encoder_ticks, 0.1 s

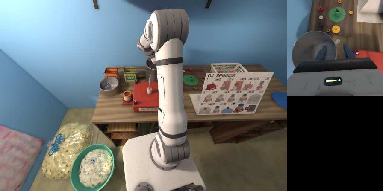R joints 2 30 97 -44 62 -65, 605 -158 195, -3 -61 -79, -100 5 -1, 55. Torso joints 505. Base. Camera -4 132 689, 59 -15 -80, -24 -97 0
2075,2389,3149,1551,2752,1311,55,505,0,0,2048

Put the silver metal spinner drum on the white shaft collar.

2075,2403,3158,1542,2735,1329,24,505,0,0,2048
